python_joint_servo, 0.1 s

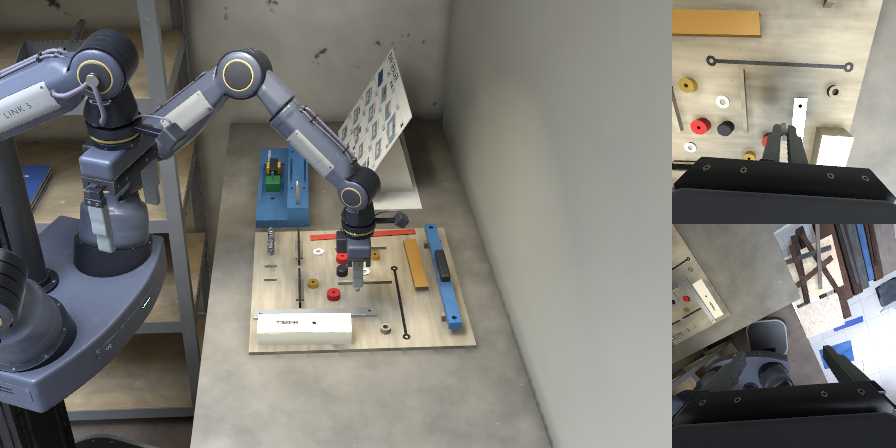R joints -19 8 3 64 -21 115 15, 380 -231 520, 0 0 -100, 0 -100 0, 110. L joints 7 48 -2 80 -24 51 26, 555 279 80, 1 0 -100, 32 -95 0, 9. Torso joints 593. Base. Camera 934 -1014 1138, -26 78 -56, 95 32 0
right.servo_j([-0.335, 0.135, 0.053, 1.117, -0.364, 2.001, 0.254])
right.gripper.move(0.110)
left.servo_j([0.122, 0.831, -0.030, 1.401, -0.419, 0.894, 0.446])
left.gripper.move(0.009)
torso.move(0.593)
base.move(0.000, 0.000, 0.000)

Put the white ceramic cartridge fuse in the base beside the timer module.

right.servo_j([-0.335, 0.136, 0.053, 1.116, -0.365, 2.001, 0.253])
left.servo_j([0.208, 0.698, -0.049, 1.597, -0.433, 0.804, 0.376])
left.gripper.move(0.005)
